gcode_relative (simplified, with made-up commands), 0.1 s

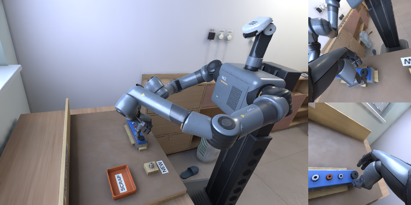R 596 -153 122, 3 1 -100, 92 -39 3, 43, tips 17 17 124, 26 77 125, 6 76 124, -13 40 66. L 563 37 122, 0 -5 -100, 75 66 -3, 43, tips 17 -17 124, 26 -77 125, 6 -76 124, -13 -40 66. Base. Camera 711 678 637, -25 -85 -46, -97 22 12

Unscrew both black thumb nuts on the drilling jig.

T1 G91 G1 X0.1 Y0.0 Z-1.1 A0.1 B0.7 C-1.4 S43.4
T2 G91 G1 X0.5 Y-0.2 Z-1.5 A0.6 B0.1 C-3.6 S43.0
